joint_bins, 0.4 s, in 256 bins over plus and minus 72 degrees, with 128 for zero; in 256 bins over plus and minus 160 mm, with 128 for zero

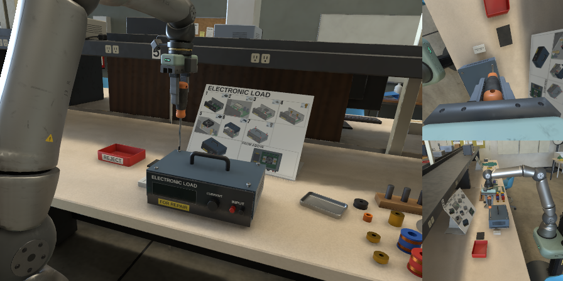R joints 11 14 8 81 -2 85 -83, 527 -44 258, 0 0 -100, 98 -19 0, 31. Torso joints 443. Base. Camera -194 -362 388, 91 28 -30, 31 -95 6

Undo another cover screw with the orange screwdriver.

136 128 138 129 126 128 43 50 128 128 128 128
